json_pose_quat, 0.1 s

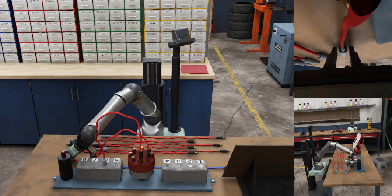R 532 -404 18, -28 -56 -78, 90 -44 0, 28. Base. Camera 1818 38 917, -91 -4 -41, -3 100 -2
{"arm": {"position": [0.532, -0.404, 0.018], "rotation": [0.173, 0.801, 0.499, -0.280], "gripper": 0.028}, "base": [0.000, 0.000, 0.000]}

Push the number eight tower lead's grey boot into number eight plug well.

{"arm": {"rotation": [0.173, 0.801, 0.500, -0.280], "gripper": 0.000}}
